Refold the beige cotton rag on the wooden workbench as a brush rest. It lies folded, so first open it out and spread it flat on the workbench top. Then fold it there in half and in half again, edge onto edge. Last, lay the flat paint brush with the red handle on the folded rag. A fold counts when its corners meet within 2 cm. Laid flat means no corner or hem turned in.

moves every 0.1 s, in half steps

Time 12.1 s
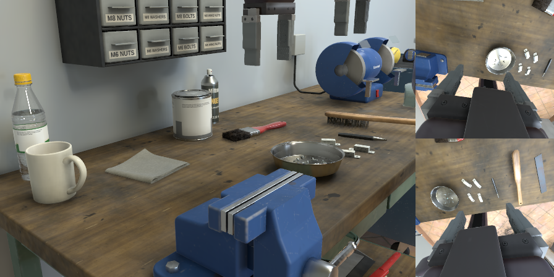C517 R585514500499600500566500575094e625409467 L530522443500600500566500576094e561414407

R502498499500500500460 L502498499500500500460
R497506492500490500460 L480516503502498503460
R489520486500474500460 L445546510506496508464
R484528482500464500486 L423564515509494511500
R481528479500460500500 L414570516510492513500
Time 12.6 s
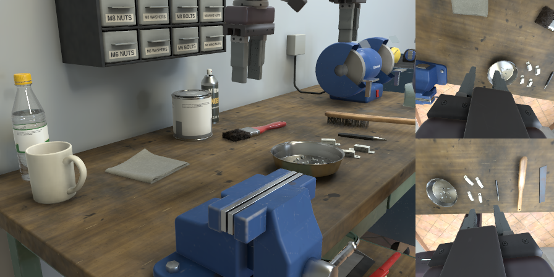C517 R582519497500600500550500587040e622410468 L518532446494600504563500578040e553420411

R483528478500460500500 L415568515510492513500
R486528478500462500500 L418566516510492513500
R487528480500462500500 L420566514510492513500
R485528481498460501500 L418568516509492515500
R481528479500458503500 L418566516508494514500
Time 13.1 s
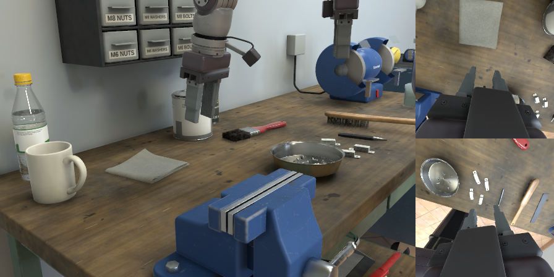C517 R577527491500600500513500599040e615414469 L494551450483598511557500582040e537437418

R480534478500454500500 L421566516509494511500
R479538473500448500500 L431562516507494509500
R477544470500442500500 L443554514506496508500
R475546468498438501500 L455544514
R474544470498438501500 L464538513
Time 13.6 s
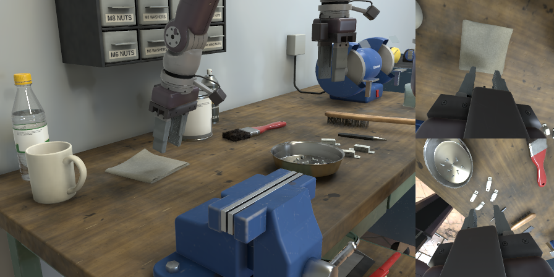C517 R571538485500600500466500594040e604421469 L479566454478596515554499584040e526455421

R474544470501438502500 L469536512
R474544470500438503500 L469534512
R483532478498456501500 L479524509
R494514489500480500500 L491508505
hold
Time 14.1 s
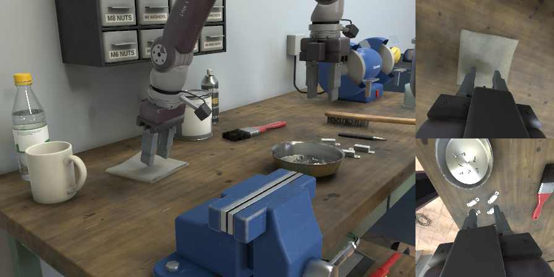C517 R565548478501600500428500569040e595428468 L471573457478596515554500584040e522465423

hold
L504498499
hold
R501498502
hold
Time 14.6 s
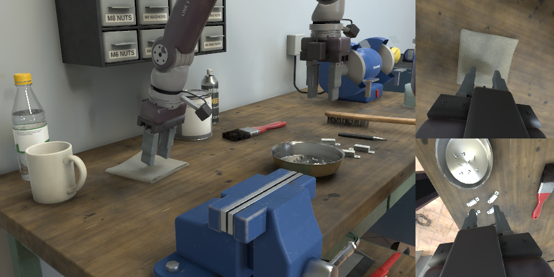C517 R565547478500600500428500570040e595428468 L472573457477596515554500584040e522465423

hold
R504498499 L504496499
L504500499
R503498500 L503506500
L502508499
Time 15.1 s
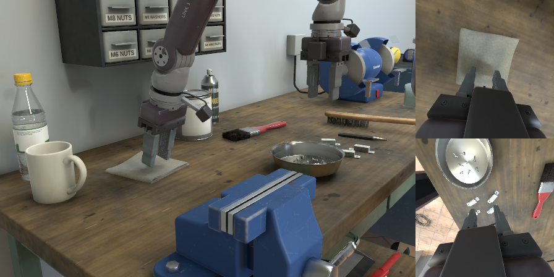C517 R565547479500600500428500570040e596428468 L472574457477596515554500584040e522466423

L502508499
L503510500
L503510500
L502508499
L502508499
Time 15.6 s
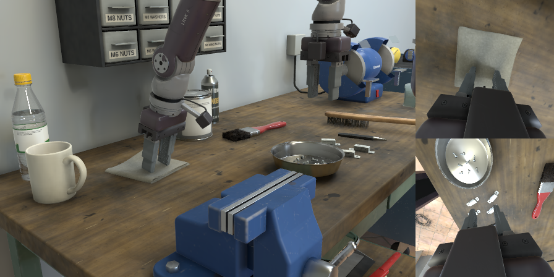C517 R565547479500600500428500570040e596428468 L472577457477596515554500584040e522469423

L503508500
L502498499
L502498499
hold
hold
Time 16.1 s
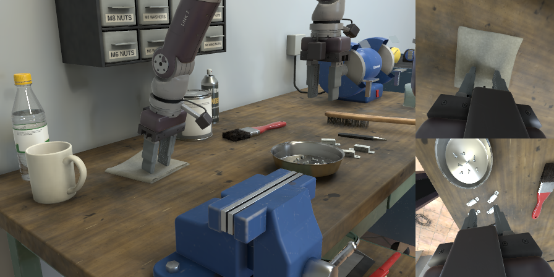C517 R565547479500600500428500570040e596428468 L472578457477596515554500584040e522469423

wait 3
L504500499
L504502499
hold
hold
L529502485496504495500
L556502471494508492500
L569502464493508491500
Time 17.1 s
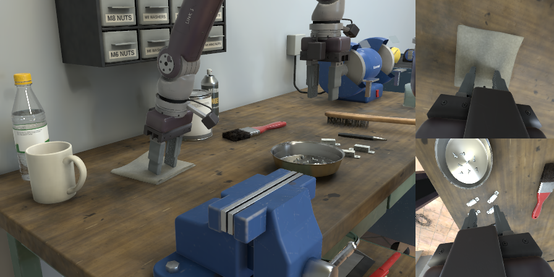C517 R565547479500600500428500570040e596428468 L476578455479597514556500583040e523466423

L569502464491510489500
L567502463491510489500
L566502464491508489500
L566502464491508489500
L567502463491508489500
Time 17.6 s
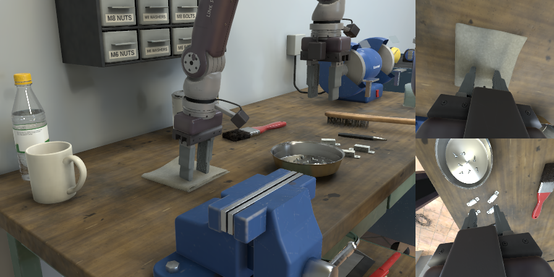C517 R565547479500600500428500570040e596428468 L495578445490599508563500578040e526459422

L567500463491508489500
L565500462491510489500
L565500462491510492500
L561500465491508492500
L538500478
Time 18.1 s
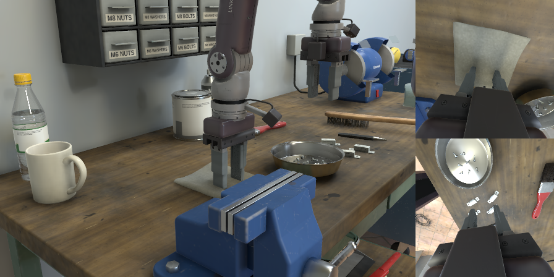C517 R565547479500600500428500570040e596428468 L512579435499600501569500572040e530455422

hold
hold
hold
L503492500
L505484504
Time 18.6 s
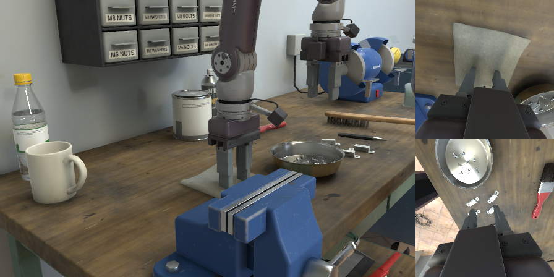C517 R565547479500600500428500570040e596428468 L513578435500600500570500572040e530454422

L520478520
L537476537
L549482550500498500500
L553488552
L536494533
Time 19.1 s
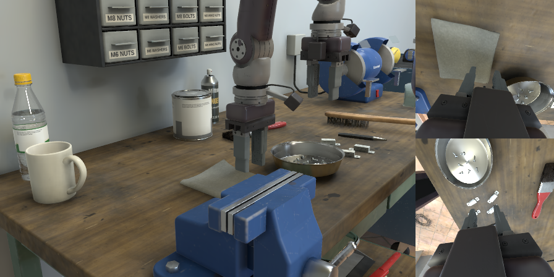C517 R565547479500600500428500570040e596428468 L523574445499600500569501572040e539450429

L513498510
hold
hold
hold
hold
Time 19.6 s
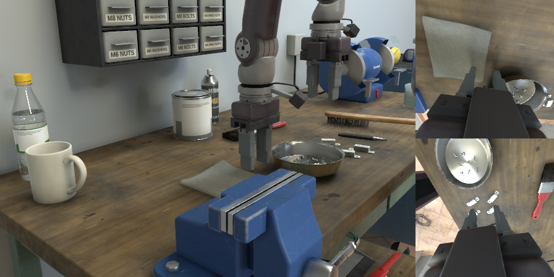C517 R565547479500600500428500570040e596428468 L524573446500600500569500572040e540450430

L502500499500500500486
L500506500
L500510500
L499508498
L499508498
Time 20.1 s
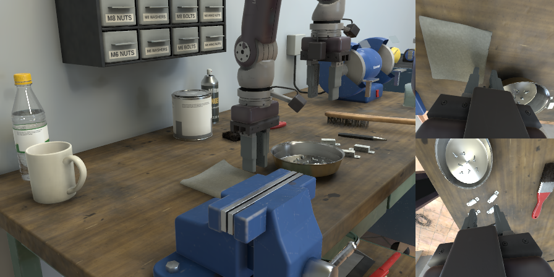C517 R565547479500600500428500570040e596428468 L524575446500600500569500572026e539452430

L502510499
L502510499
L502508499
L502508499
L503510500
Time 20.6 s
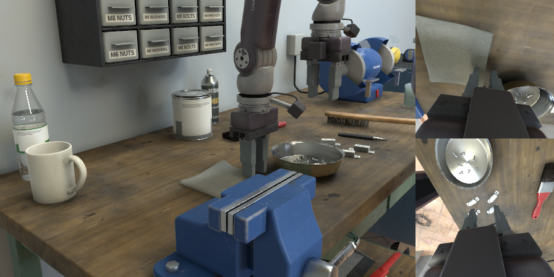C517 R565547479500600500428500570040e596428468 L524578446500600500569500572026e538455431

L503510500
L502498499
hold
hold
hold
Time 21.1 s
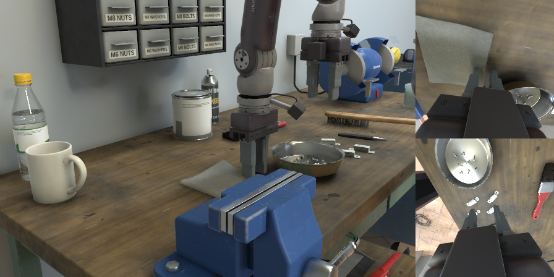C517 R565547479500600500428500570040e596428468 L524579446500600500569500573026e538455431

hold
hold
L502500499500500500473
hold
hold
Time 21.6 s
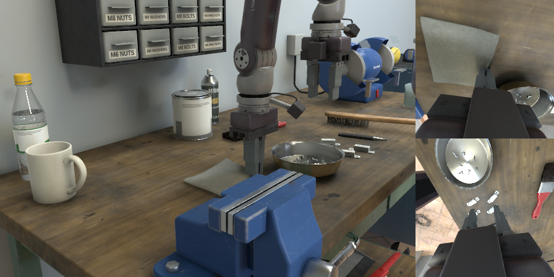C517 R565547479500600500428500570040e596428468 L524578446500600500569500573002e538455431

hold
hold
hold
L497466492
L492434486
L493448488
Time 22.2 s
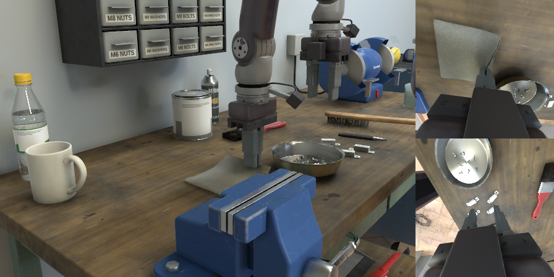C517 R565547479500600500428500570040e596428468 L523571445500600500569500572002e539449428

hold
hold
L501498502
hold
hold
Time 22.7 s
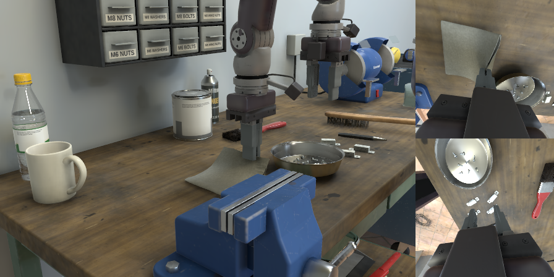C517 R565547479500600500428500570040e596428468 L522569445500600500569500573002e539447427

hold
L502496499
L502496499
hold
hold
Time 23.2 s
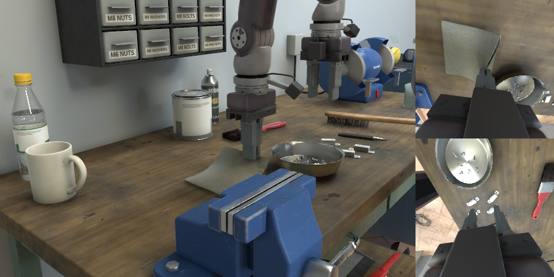C517 R565547479500600500428500570040e596428468 L522569444500600500569500572002e540447427

L483476478506500495500
L461452457511500489500
L455444449511500489500
L454448447508500491500
L450456445507500492500
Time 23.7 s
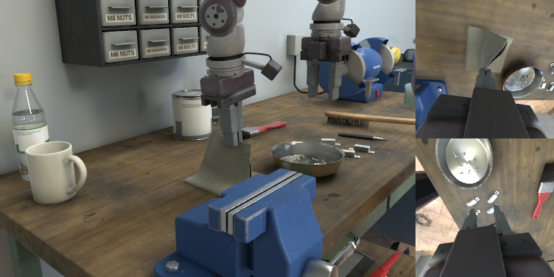C517 R565547478500600500428500570040e596428468 L511557433508599509568488572002e534439413

L446468443507500492500
L443482440507500492500
L442496439507500492500
L444512437505500494500
L446526441506500495500
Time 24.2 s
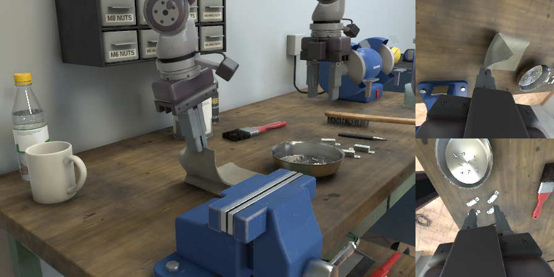C517 R565547479500600500428500570040e596428468 L496556416516597516567477571002e524441398

L451536447506500495500
L459544454506500495500
L469554463506500495500
L476560473506500495500
L483562478506500495500
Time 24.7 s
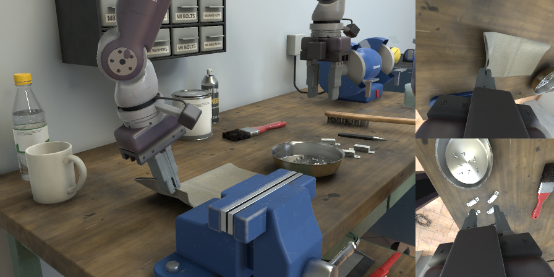C517 R565547478500600500428500570040e596428468 L485570405522595523565468569002e513457388

L486556483505500496500
L493534491503498498500
L500510497
hold
hold
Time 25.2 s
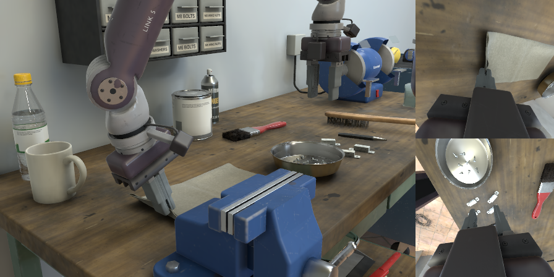C517 R565547479500600500428500570040e596428468 L484576403523594525564466569002e510466385

hold
hold
hold
L502498503
hold
L503498500
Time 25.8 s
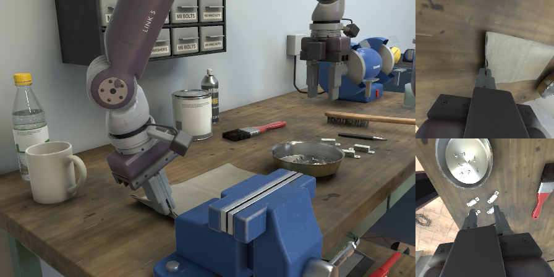C517 R565547479500600500428500570040e596428468 L484576404523594525564466569002e510466386

hold
hold
R475510468500500500486 L503498500500500500524
R448520437 L503496500
R437524422501498502500
R437522422
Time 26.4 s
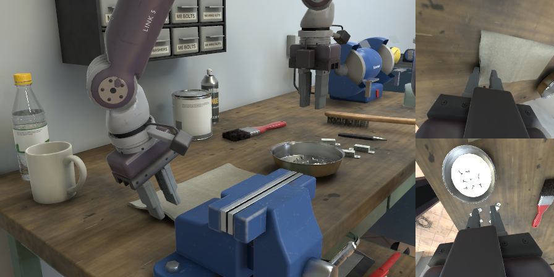C517 R557550470500600501428500570026e589432461 L484576404523594525564466569026e510466386

R438522424 L503496500
R439524426500500503500
R438524424
R439524426500498503500 L503494500
R443532430 L500482497
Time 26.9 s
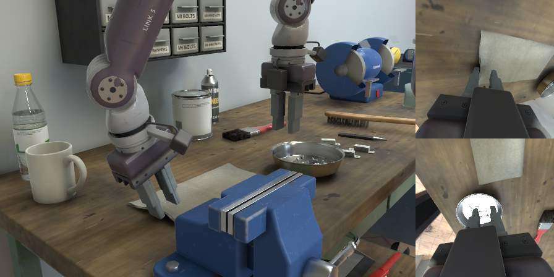C517 R538558447500600502427498569026e579443447 L484576404523594525564466569026e510465386

R450540440 L501470494500506500500
R465540459 L505470494499524506500
R482534476 L513476495500544513500
R491522489 L518486496499554516500
R495514494 L520496497499558516500
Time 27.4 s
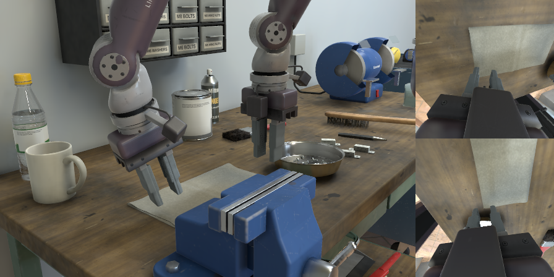C517 R529567437500600502427499568026e573455441 L485570402523595520580470552026e513458387

R498510494 L520502497499558516500
R498506494 L520504497498558514500
R498506494 L520504497498558514500
R498508497 L522502498499558516500
R498506497 L522502498499556516500
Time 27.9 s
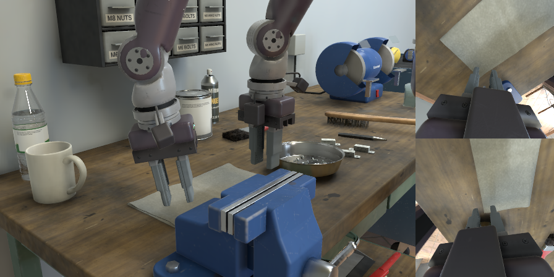C517 R528571435499600501427498568026e572459440 L490571401515599507599485495026e516455392

R499506496 L522502498499558516500
R499508496 L520504497501558514500
R499508496 L520504497501556514500
R498506497 L520504497499556516500
R499506498 L519502498498554514500
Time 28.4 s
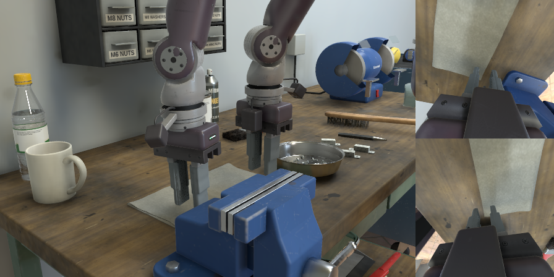C517 R527573434499600501427498568026e572461439 L495573401502600502582499443026e520452394

R502502499 L513500500499532508500
L506498501500510503500
L503498500
hold
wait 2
R504498499
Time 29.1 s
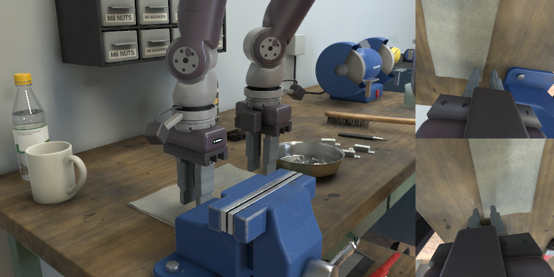C517 R526573434499600501427498568026e571462439 L496573401499600501573502431026e521451395

L504498499
hold
hold
hold
R504500502 L503500500
R504506502 L502504499
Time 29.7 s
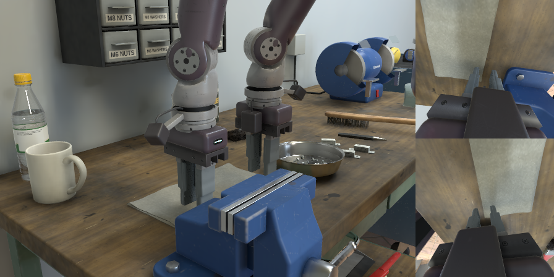C517 R527574434499600501427498568026e571462439 L497574400499600501573501431026e521451395

R503508500 L503508498
R503508500 L502508496500502500500
R501508502 L500508497
R501508502 L503508498
R503508500 L504508499501502502500
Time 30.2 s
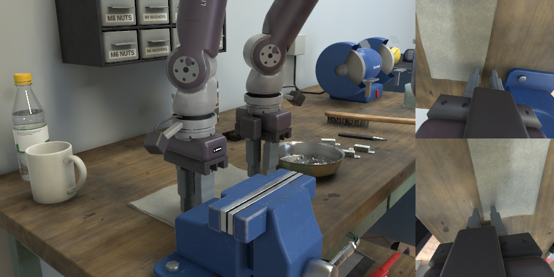C517 R526577434499600501427498568026e571464439 L497577400499600501572501430026e520454394

R504510502 L503508500
R503510500 L502508499
R503508500 L502508499
R503508500 L503508500
R503508500 L503508500
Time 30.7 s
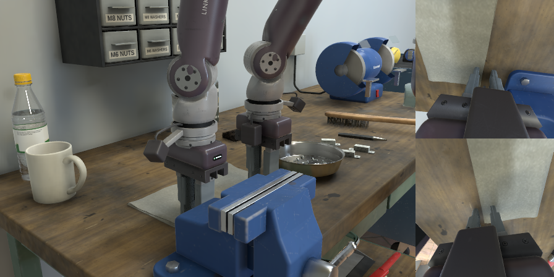C517 R527580434499600501427498568026e570467439 L496579400499600502571502430026e519456394

R503496500 L503498500
hold
hold
hold
L504498499
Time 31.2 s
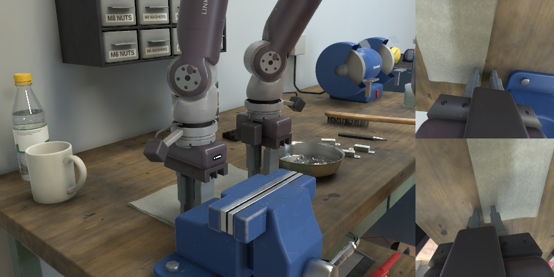C517 R527579434499600501427498568026e570467439 L496579400499600502571502430026e519456394

hold
hold
hold
R502502499
R502506499
R503508500
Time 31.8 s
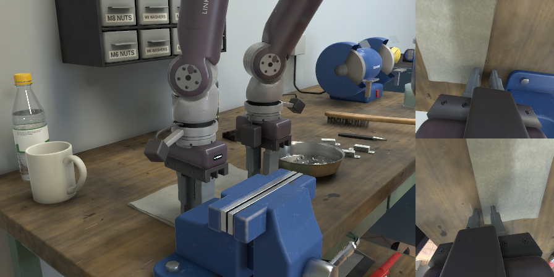C517 R526580434499600501427498569026e570467439 L496579400499600502571502430026e519456394

R503498500
hold
hold
hold
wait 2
R503498500500500500474 L503498500500500500474
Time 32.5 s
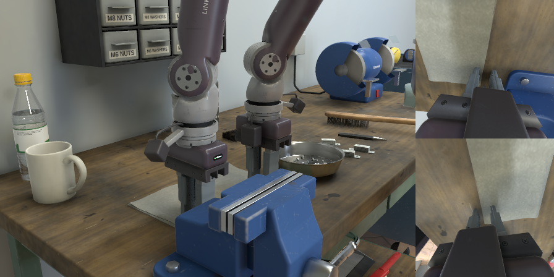C517 R527580434499600501427498568026e570467439 L497579400499600502571502430026e519456394

R503500500
hold
hold
L500500500
hold
hold
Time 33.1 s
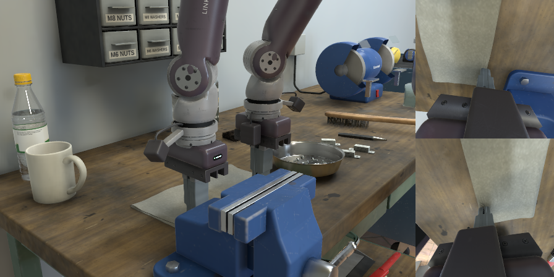C517 R526579434498600501427498568001e570467439 L496579400499600502571502430000e519456394

L503498500500500500526
L503494500
L503482500
L503472500
L501480502
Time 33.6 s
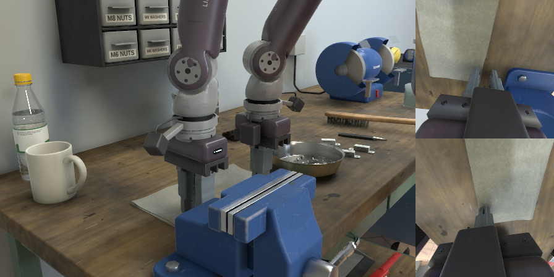C517 R526579434499600501427498568001e570467439 L497576399499600502571502430026e520453394

hold
hold
hold
L501506502501502502500
L501516502502504503500
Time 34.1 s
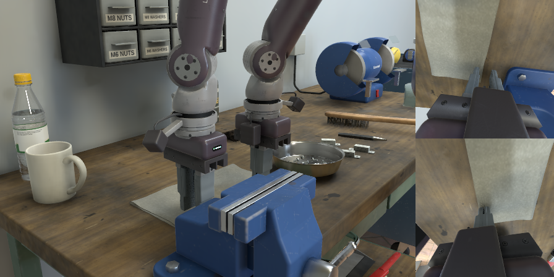C517 R526579434499600501427498568001e570467439 L496576400499600502571503430026e520453394

L500516500
L500512500
hold
hold
hold
L503500500
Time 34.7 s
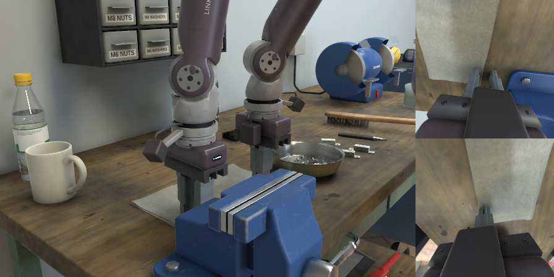C517 R526579434499600501427498568001e570467439 L496579400498600503570504429026e519456394

L503502500
hold
hold
L503502500500500500474
hold
hold
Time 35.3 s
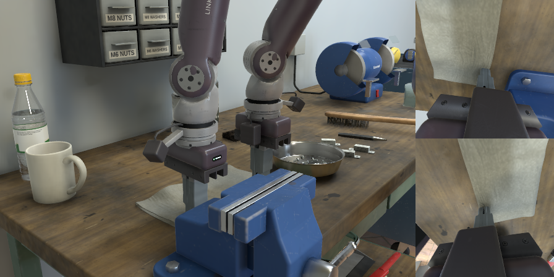C517 R526579434498600501427498568001e570467439 L496579400497600503570504429000e519456394

hold
hold
hold
L504500499500500500526
L504498499
L503486500
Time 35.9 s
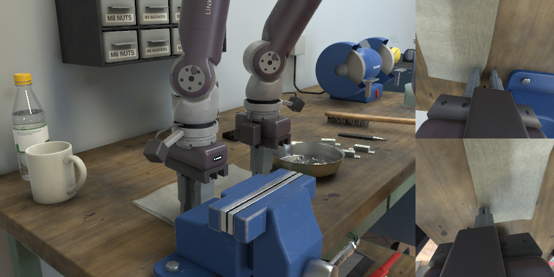C517 R526579434499600501427498568001e570467439 L496579400497600503570504429026e520456394

L503474500
L503478500
hold
hold
hold
hold
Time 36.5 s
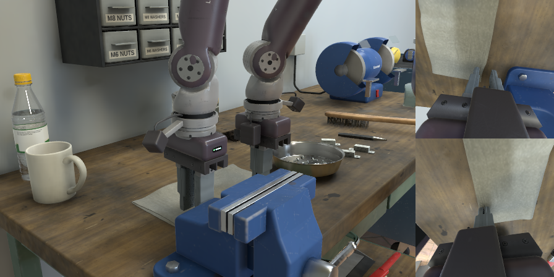C517 R526579434499600501427498568001e570467439 L496575400497600503570504429026e521453393

L502506499501508502500
L500512500502514503500
L500514500502510503500
L500512500
L503508500
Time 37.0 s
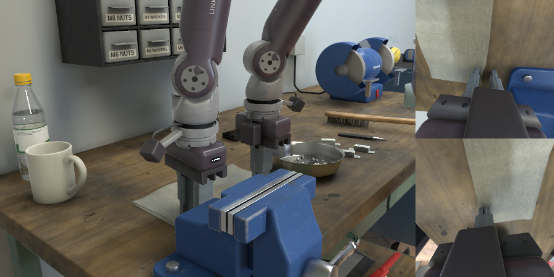C517 R526579434499600501427498568001e570467439 L496579399496600505565506424026e520456393

hold
hold
hold
L503498500500500500474
hold
L503500500
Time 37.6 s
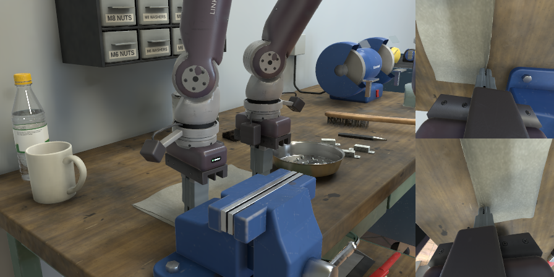C517 R526579434498600501427498568001e570467439 L496578399496600505565506424002e520456393

hold
hold
hold
R499470508 L495468506
R494440515 L490436513
R495450509 L493450511
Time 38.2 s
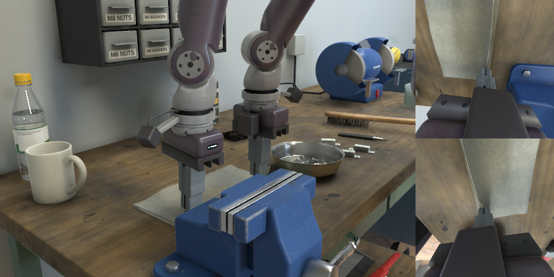C517 R525575435499600501427498568001e571462441 L495574400496600505565507424002e522450393

R502480503
hold
R502498499
hold
L503496500
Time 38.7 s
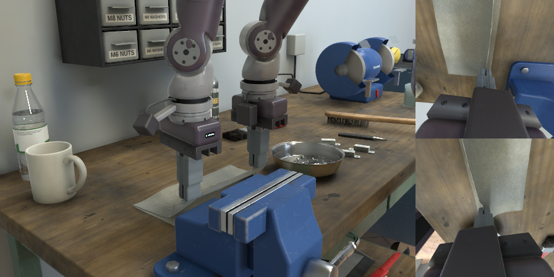C517 R525571435499600501427498568001e572461441 L494570401496600505565506424002e523449393

hold
R495486509498500497500 L493484511494500495500
R477466523493500491500 L478464524485498487500
R464452538 L464450535482496484500
R457446546500500500500 L456444544486496488500
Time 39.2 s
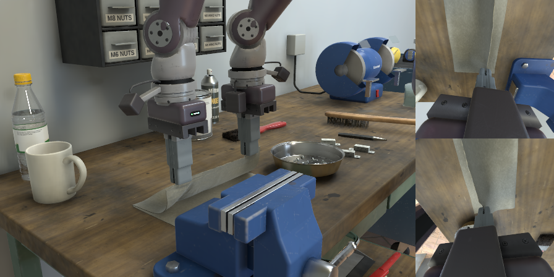C517 R520564440503600498427504568001e571461445 L489563406504600496566494425002e522447398

R453450550503500508500 L451446551
R448454553504500512500 L446454555500498500500
R443468557504500515500 L443468560505496504500
R438482564504500518500 L436482565509496508500
R436500565505500519500 L435500566510498510500
